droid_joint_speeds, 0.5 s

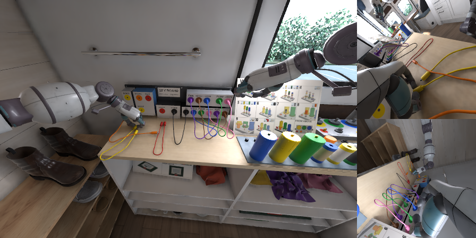R joints 147 75 -95 120 102 -49 -53, 708 -280 253, 64 -6 -77, 9 100 -1, 14, tips 24 34 133, 26 82 136, 9 54 93. L joints 122 52 -94 83 123 -62 -82, 819 248 2, 20 -4 -98, 16 99 -1, 1, tips 24 -43 133, 27 -73 135, 9 -56 78. Torso joints 288. Base. Head 0 35. Camera 263 0 454, 81 0 -58, 0 -100 0

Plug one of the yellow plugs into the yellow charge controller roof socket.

[0.00, 0.00, 0.00, 0.00, 0.00, 0.00, 0.00, 0.88, 0.000, 0.000, 0.000, 0.000, 0.000, 0.000, 0.000, 0.000, 0.000, 0.02, 0.01, -0.02, -0.07, 0.05, -0.04, -0.08, 1.00, 0.000, 0.000, 0.000, 0.000, 0.000, 0.000, 0.000, 0.000, 0.000, -0.003, 0.000, 0.000, 0.000, 0.00, 0.00]
